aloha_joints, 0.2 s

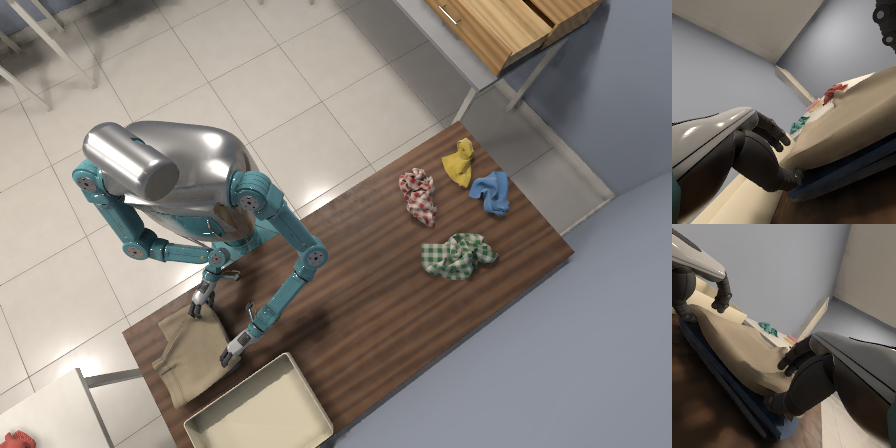R joints 35 -2 -92 85 -39 -109 109, 400 26 69, 55 -11 -83, 74 -40 54, 40, tips 15 19 124, 21 74 125, 4 74 126. L joints 30 41 -57 83 49 9 -3, 550 155 69, 54 -38 -75, -61 43 -67, 41, tips 15 -19 124, 21 -74 125, 4 -75 125. Torso joints 356. Base. Camera 433 527 1487, -29 -3 -96, -11 99 0
[0.530, 0.710, -0.995, 1.443, 0.855, 0.160, -0.046, 0.42, 0.015, -0.019, 0.124, 0.021, -0.074, 0.125, 0.004, -0.075, 0.125, 0.603, -0.038, -1.608, 1.489, -0.674, -1.899, 1.905, 0.42, 0.015, 0.019, 0.124, 0.021, 0.074, 0.125, 0.004, 0.074, 0.126, 0.356, 0.000, 0.000, 0.000]

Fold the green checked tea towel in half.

[0.421, 0.732, -0.851, 1.542, 0.870, 0.064, -0.111, 0.42, 0.015, -0.019, 0.124, 0.021, -0.075, 0.125, 0.004, -0.075, 0.125, 0.548, -0.045, -1.562, 1.536, -0.734, -1.865, 1.831, 0.42, 0.015, 0.019, 0.124, 0.021, 0.074, 0.125, 0.004, 0.075, 0.126, 0.356, 0.000, 0.000, 0.000]
